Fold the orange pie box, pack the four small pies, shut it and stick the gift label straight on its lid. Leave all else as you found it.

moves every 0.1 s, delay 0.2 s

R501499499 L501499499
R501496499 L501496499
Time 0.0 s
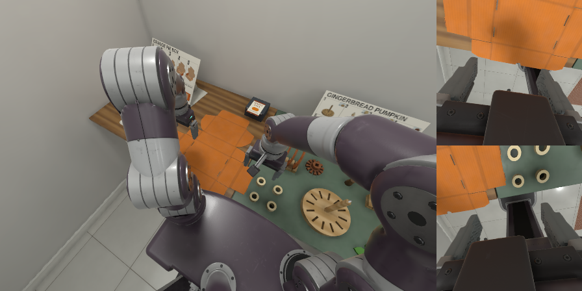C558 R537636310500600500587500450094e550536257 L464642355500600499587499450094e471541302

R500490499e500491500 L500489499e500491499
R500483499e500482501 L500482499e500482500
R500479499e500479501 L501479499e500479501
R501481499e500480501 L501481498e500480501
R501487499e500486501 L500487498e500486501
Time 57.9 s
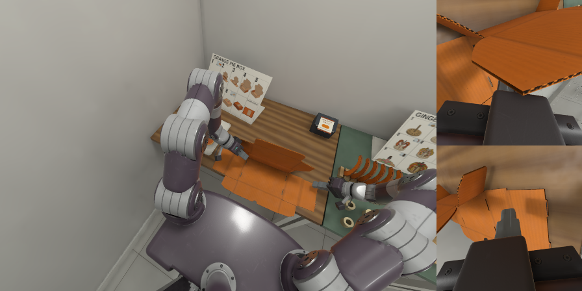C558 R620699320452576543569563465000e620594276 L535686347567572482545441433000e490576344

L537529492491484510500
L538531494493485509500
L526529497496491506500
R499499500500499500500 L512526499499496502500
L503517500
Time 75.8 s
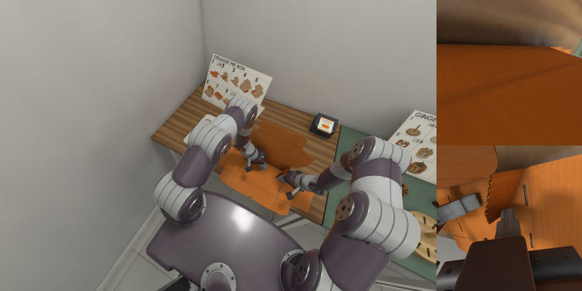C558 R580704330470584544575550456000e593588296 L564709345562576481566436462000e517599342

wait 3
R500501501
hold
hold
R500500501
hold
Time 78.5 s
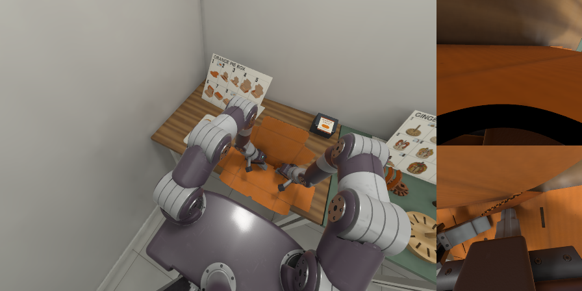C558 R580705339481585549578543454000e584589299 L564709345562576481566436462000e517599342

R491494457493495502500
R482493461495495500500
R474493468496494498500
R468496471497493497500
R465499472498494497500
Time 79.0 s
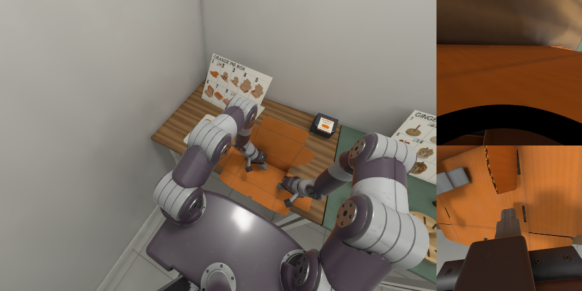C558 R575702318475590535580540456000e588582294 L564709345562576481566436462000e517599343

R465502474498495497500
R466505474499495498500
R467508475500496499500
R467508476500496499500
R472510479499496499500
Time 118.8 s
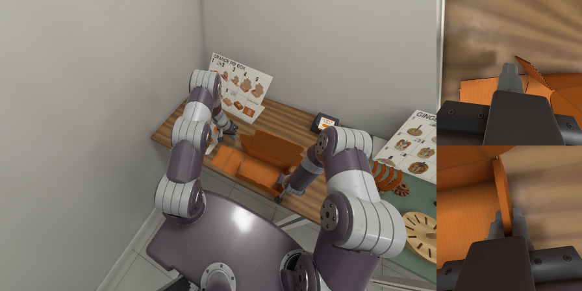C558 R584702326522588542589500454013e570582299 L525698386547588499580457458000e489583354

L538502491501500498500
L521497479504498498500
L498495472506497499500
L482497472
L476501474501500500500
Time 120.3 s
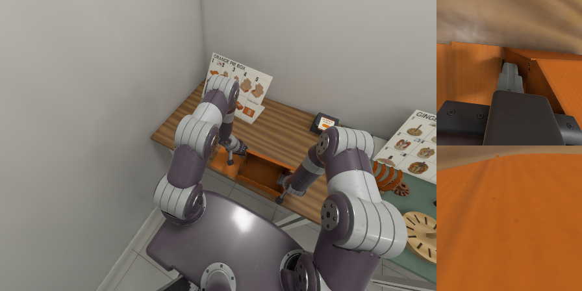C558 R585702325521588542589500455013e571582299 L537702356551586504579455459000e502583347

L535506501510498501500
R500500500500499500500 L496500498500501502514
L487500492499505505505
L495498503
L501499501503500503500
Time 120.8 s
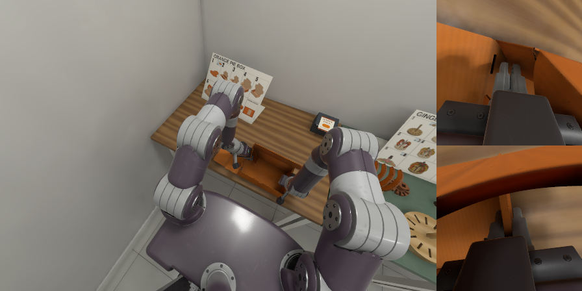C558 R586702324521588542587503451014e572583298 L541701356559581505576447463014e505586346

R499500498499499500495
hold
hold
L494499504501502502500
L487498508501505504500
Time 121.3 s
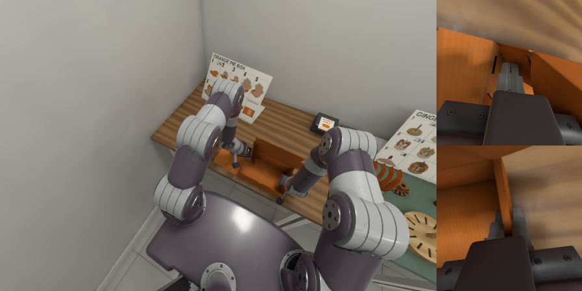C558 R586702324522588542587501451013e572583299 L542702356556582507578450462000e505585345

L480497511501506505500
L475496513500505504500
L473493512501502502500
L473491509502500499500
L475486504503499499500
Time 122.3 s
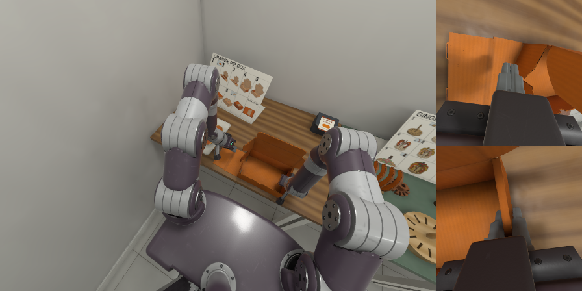C558 R586702324522588541588501452013e572583299 L520690362552584513578458454000e488574346

L496491496
hold
hold
L509494502502498498500
L519486505504496495500
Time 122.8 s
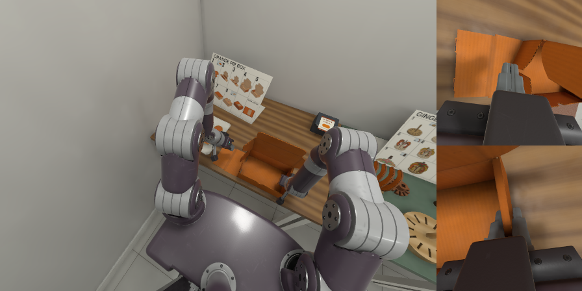C558 R586702324522588541588501452013e572583299 L517685361552584517579461453000e485568342

L528480507505494493500
L533477507506493491500
L526486496505495493500
L515499484
L511503479501500499500
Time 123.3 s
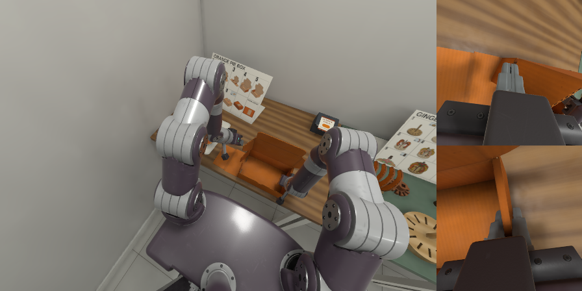C558 R586702324522588541588501452013e572583299 L530677364558576529579456457000e491565337

R500499499500500500500 L511503478
L514503480499501500500
L518502482499501501500
L519501484498501502500
L520500486498502502500
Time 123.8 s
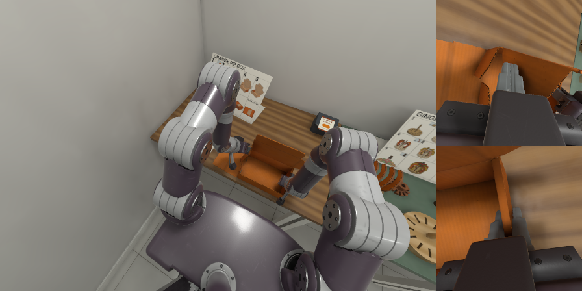C558 R586702324521588542588501453013e573583298 L537678354559575530579456457000e500566333

L522498493498503502500
L522496502497502502500
L521495508497502501500
L519495512497502501500
L518496513497502501500
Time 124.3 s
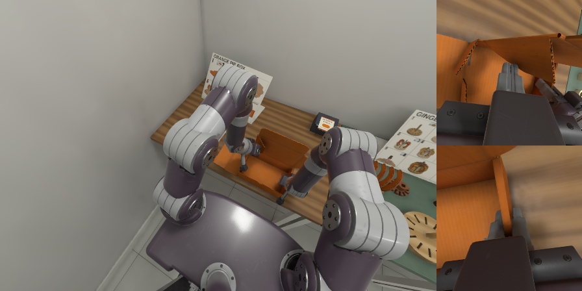C558 R586702324522588541587501451013e572582299 L548678351556579525580457457000e508564327

L518496513498502501500
L518497513499501501500
L517499513499501501500
L513500511498501501500
L509501509498501500500
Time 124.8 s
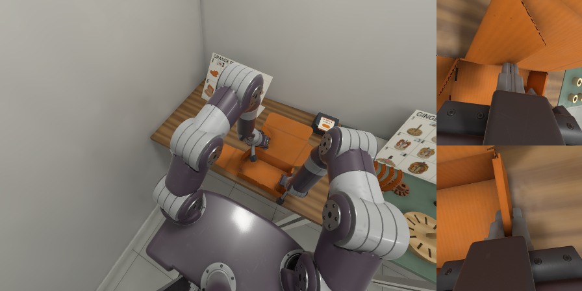C558 R586702324522588541587501451013e572582299 L559677359555581520579457457000e511564328

L505500505
hold
hold
hold
hold
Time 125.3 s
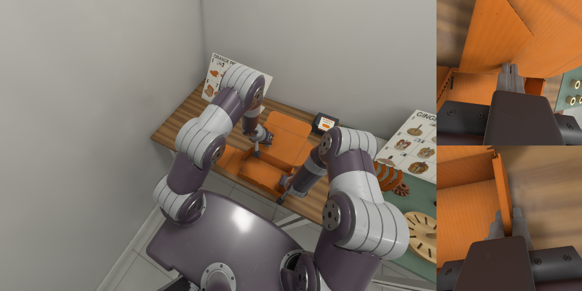C558 R586702324522588541587501451013e572582298 L562677362555582518579457457000e513566330

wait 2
L498499498
L493499495
L486498491501500500500
L478497488
L472496486501499500500
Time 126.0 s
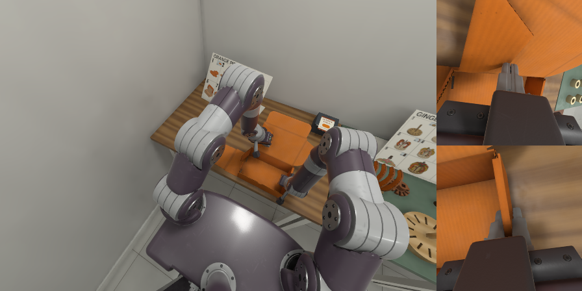C558 R586702324522588541588501452013e572582299 L561677362555582518579457456000e512565330

L469495489
L469496494499500500500
L469497502498501500500
L469499508497501500500
L469504510497501501500
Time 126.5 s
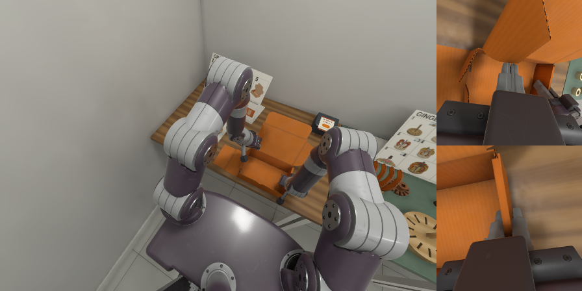C558 R586702324522588541588501452013e572582299 L546675356555581519579457457000e504561330

L470511509497502502500
L472516507497502502500
L474518505497501502500
L479515503498501501500
L484510502498501501500
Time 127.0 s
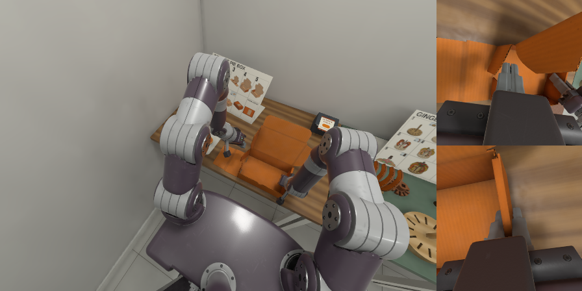C558 R586702324522588541588501452013e572582299 L530679361554583513578455457000e493563338

L491505501
hold
hold
hold
hold
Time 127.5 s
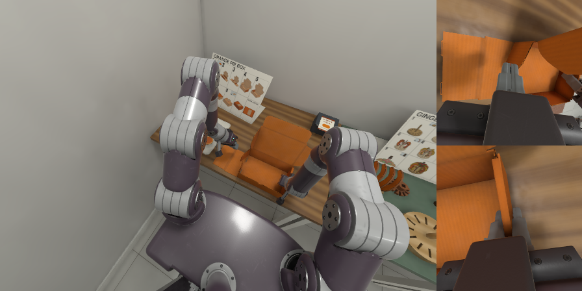C558 R586702324522588541588501452013e572582298 L523684362554584509578455457000e488568343

hold
L500499498
hold
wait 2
L503506501
L507514502500501501500
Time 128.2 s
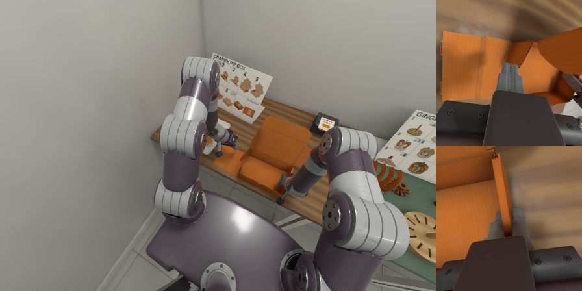C558 R586702324522588541588501452013e572582299 L523684362553584509578455457000e488568343

L510522503499501502500
L512526505498501502500
L513528505
L513526503499501502500
L514517492
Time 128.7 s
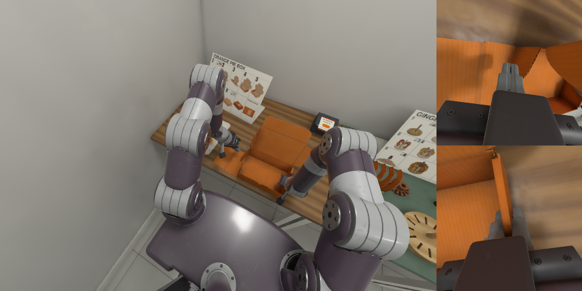C558 R586702324522588541588501452013e572582299 L527694364552585507578456457000e493576347

L516506481
L518501476500500500500
L519501477
L521503481501499499500
L523503486503498498500
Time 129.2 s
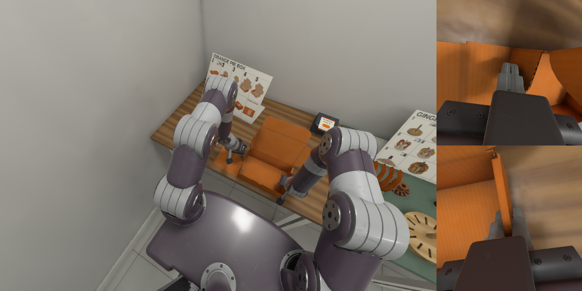C558 R586702324522588541588501452013e572582298 L536702359550586505579457456000e502583346

L526502495505497497500
L527500504507497496500
L522499507505498497500
L516497506503499498500
L509497503502499499500
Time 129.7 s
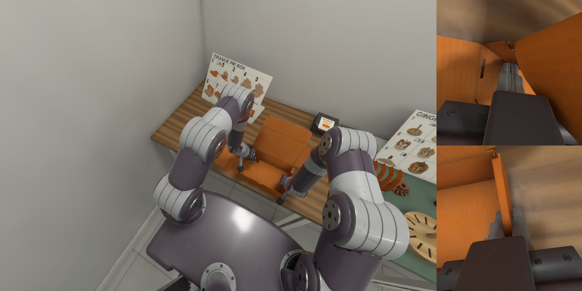C558 R586702324522588541587501451013e572582299 L549704355553584513579457457000e513586340

hold
hold
hold
hold
L498499499
L490499497498502501500
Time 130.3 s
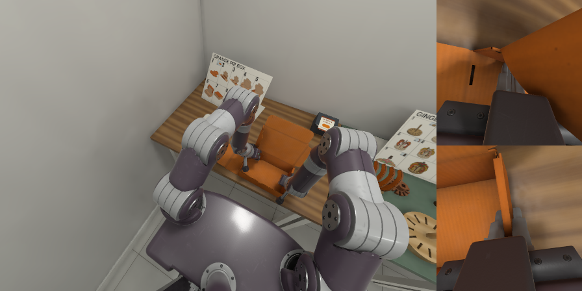C558 R586702324523588541587501450014e572582299 L553703356554583516579457457000e515587338

L481498494495503503500
L471497493492504504500
L464497496491505505500
R503499497 L463496508
R509499494 L466495518498501501500
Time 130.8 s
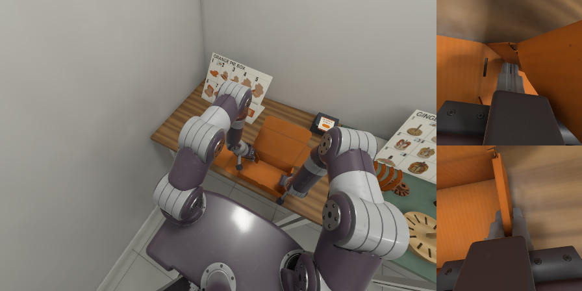C558 R586702324522588541588501452013e572582299 L543702354551586506579456457000e510584341

R514499492 L466495518499499495500
R518499490 L465496513500497490500
R518499489 L464499508500496488500
R518499489 L465503505499497489500
R519499489 L472508501499498491500
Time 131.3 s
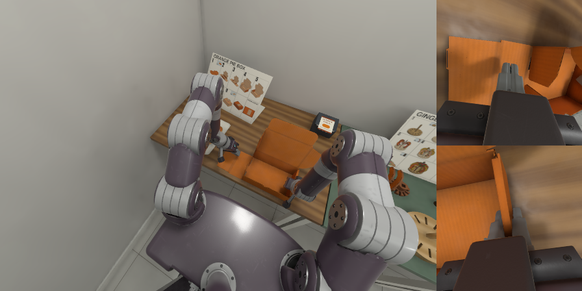C558 R593702320522588541588501452013e579582296 L524700362558581504575448459000e491584350

R519499490 L481509499500498494500
R516499491 L490506498
R511499493
R506499496 L500499499500500500500
hold
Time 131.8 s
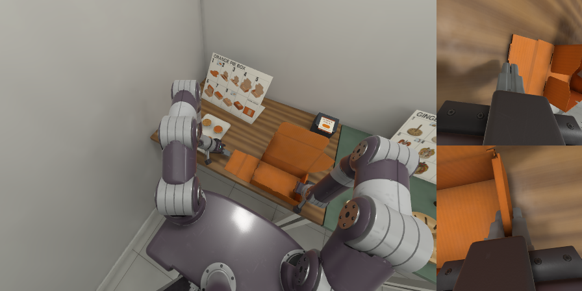C558 R603702315522588541588500452013e589582291 L514704363568573506569439462000e474592355

hold
R499499499
R500499499501500501500
R500499499502500504500
R501499499503500506500
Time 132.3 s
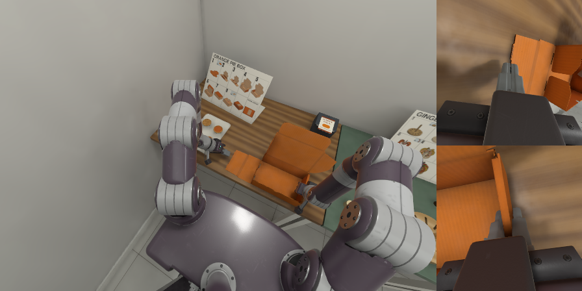C558 R604702314522588541588500452013e590582290 L514704363568573505569439462000e473592355

R502499498505500508500 L502501504499500499500
R502499498506500509500 L503503509
R502499498505500509500 L507504504499500498500
R501499498504500509500 L511503496498500496500
R500499498503500506500 L513502492497500495500
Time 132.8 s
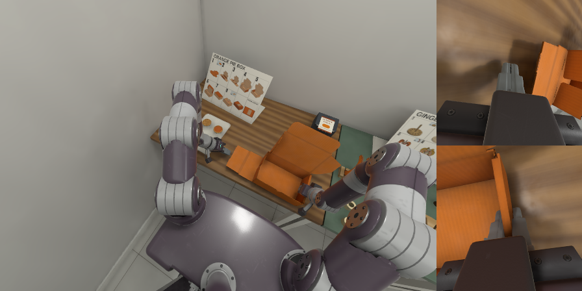C558 R604702314511587548587515453013e597583287 L515705365569572505568437462000e474594356

L514502491497500495500
R500499499 L513501491498500495500
L511499492
R499499499500500498500 L506499495
R499499499498500496500 L502497498500500499500
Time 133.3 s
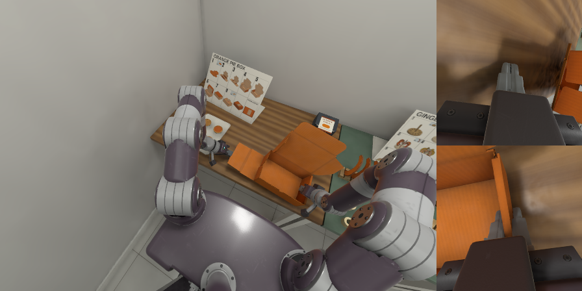C558 R605702313505586550586522453013e601584284 L522706361575566501563430466000e477599356

R498499500497500494500 L501493498
R498499501496500493500 L502489498
R498499500496500493500 L505484497501499500500
R498499499496500493500 L509479495
R498499499497500494500 L514475492502499500500
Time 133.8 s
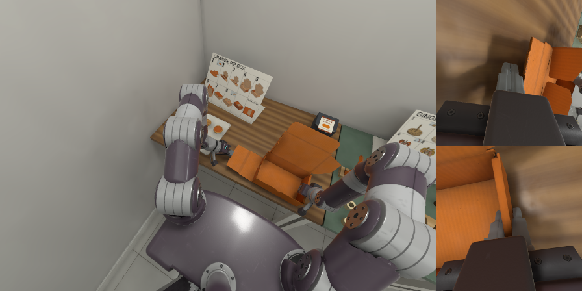C558 R604702314514588545587511452013e596583287 L524703360575566501562430466000e479597356

R499499499497499495500 L518473489503498500500
R499499499498499496500 L520475483504498502500
L520478479505498504510
L520483480506498505500
L521487484506498506515
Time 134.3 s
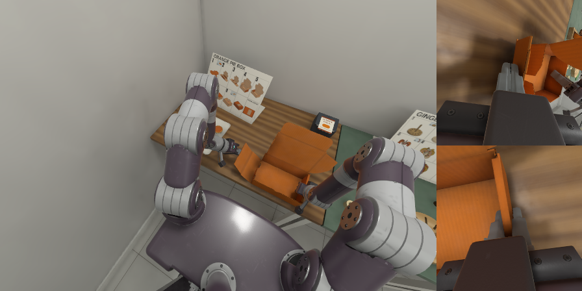C558 R603702314521589541588501452013e591582290 L532690355573568508566434464000e487583350

L521490487506499506500
L520493488505499506515
L520496487504500505500
L520498487503500504515
L519501488502500503500
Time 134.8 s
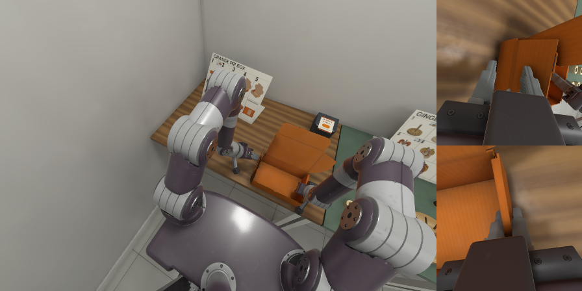C558 R603702314521589541588501453013e590582290 L544684347564575518574446460039e504573337

L518504489501501502510
L515507490
L512508492
L511509493499500499500
L512510493499500498500
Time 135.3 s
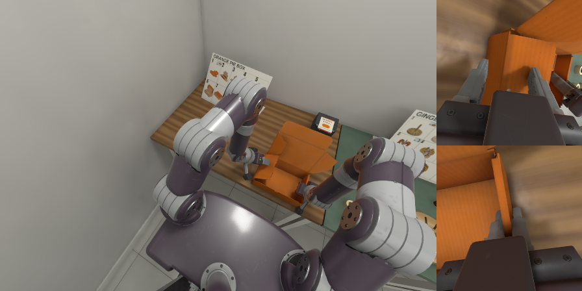C558 R603702314521589541588501452013e590582290 L553687342561577520576451458063e515573329

L509513494499501497500
L504514497
L502512498499500499500
L501506498499500499500
hold
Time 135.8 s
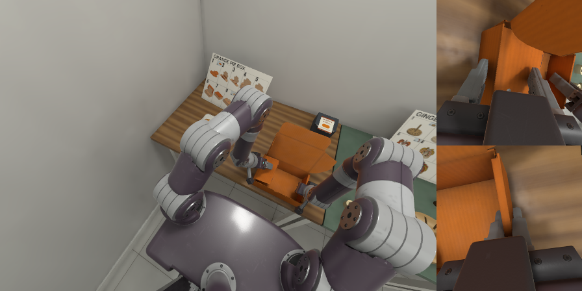C558 R604702314522588541588500452013e590582291 L557693340563575519575448458064e521579329

hold
R498499500
hold
L501502499500500500497
L500503499501501502507
L500504499502501505504
